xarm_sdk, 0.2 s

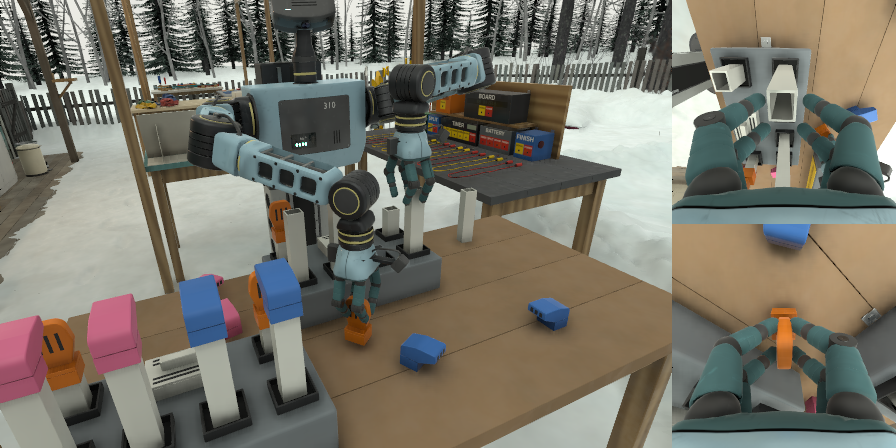R 585 -110 75, 1 0 -100, 63 -78 0, 8, tips 19 -11 130, 19 13 131, -19 12 131, -19 -12 130. L 455 73 225, -3 1 -100, 100 0 -3, 38, tips 19 27 131, 19 -27 131, -19 -23 130, -19 23 130. Base. Camera 1124 -362 505, -85 34 -40, 39 92 -4
right.set_servo_cartesian([585.4, -110.0, 74.9, 179.9, -0.4, 39.2])
right.set_gripper_position(57)
right.move_thumb(18.6, -11.2, 130.4)
right.move_index(18.6, 12.5, 130.9)
right.move_middle(-18.6, 11.6, 130.7)
right.move_ring(-18.6, -12.3, 130.3)
left.set_servo_cartesian([455.0, 73.5, 224.9, -178.3, -0.7, 90.0])
left.set_gripper_position(288)
left.move_thumb(18.6, 27.0, 130.7)
left.move_index(18.6, -27.0, 130.9)
left.move_middle(-18.6, -23.4, 129.8)
left.move_ring(-18.6, 23.4, 130.1)
base.move(0.0, 0.0, 0.0)

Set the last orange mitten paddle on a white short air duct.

right.set_servo_cartesian([569.4, -96.0, 122.2, 180.3, 0.0, 42.7])
right.set_gripper_position(0)
right.move_thumb(18.6, 8.6, 120.1)
right.move_index(18.6, -17.8, 113.3)
right.move_middle(-18.6, -17.6, 113.2)
right.move_ring(-18.6, 15.5, 114.1)
left.set_servo_cartesian([450.7, 79.6, 267.4, -178.8, -0.7, 87.5])
left.set_gripper_position(323)
left.move_thumb(18.6, 31.0, 130.7)
left.move_index(18.6, -31.0, 130.9)
left.move_middle(-18.6, -30.4, 130.9)
left.move_ring(-18.6, 30.4, 131.1)
base.move(0.2, 0.1, 0.0)
